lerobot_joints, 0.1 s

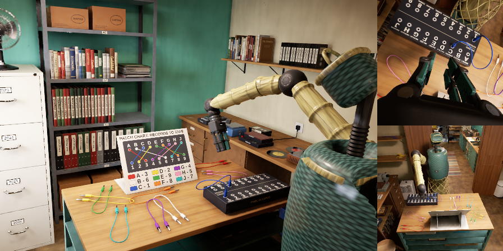R joints 127 0 16 65 -13 -91 4, 836 -113 1041, -44 -10 -89, -21 98 0, 31. Torso joints 598. Camera -450 802 1575, 85 -46 -26, -46 -88 5
{"j1.pos": 126.6, "j2.pos": -0.2, "j3.pos": 16.5, "j4.pos": 64.7, "j5.pos": -12.6, "j6.pos": -90.8, "j7.pos": 4.0, "grip.pos": 27, "t1.pos": 597.9}

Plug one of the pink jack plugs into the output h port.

{"j1.pos": 123.1, "j2.pos": 0.6, "j3.pos": 14.7, "j4.pos": 58.3, "j5.pos": -4.7, "j6.pos": -95.8, "j7.pos": 15.6, "grip.pos": 27, "t1.pos": 597.9}
